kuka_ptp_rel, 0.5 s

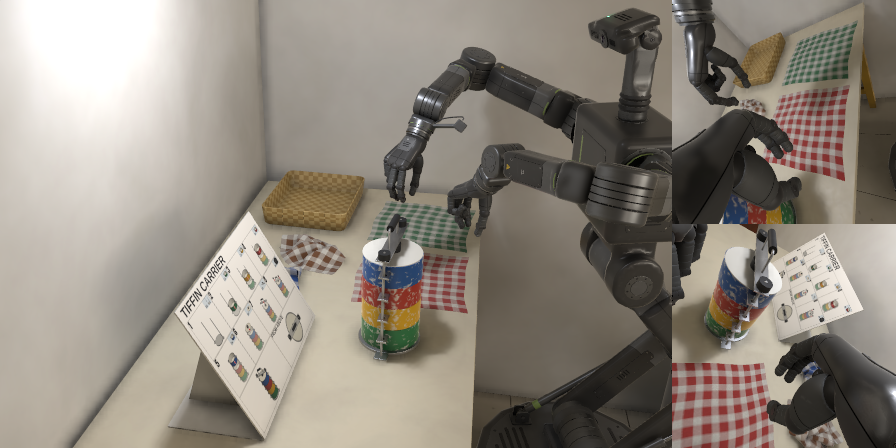R joints 113 38 -105 104 92 -50 23, 493 -68 248, -1 0 -100, 71 70 -1, 30, tips 15 24 124, 24 70 125, 6 70 125, -10 40 66, -21 39 59. L joints 123 51 -114 127 102 -43 7, 365 92 238, 0 0 -100, -42 91 0, 31, tips 15 -24 124, 23 -70 125, 6 -70 125, -10 -40 66, -21 -39 60. Torso joints 296. Base. Camera 709 1528 954, -3 -90 -44, -100 3 0

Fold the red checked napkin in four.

R: PTP_REL {A1 -11.27, A2 -6.86, A3 0.63, A4 -16.51, A5 6.60, A6 5.27, A7 -22.26}
R: GRIP(30.6)
L: PTP_REL {A1 -8.45, A2 -4.73, A3 -5.60, A4 -1.20, A5 -11.57, A6 8.53, A7 1.07}
L: GRIP(31.4)
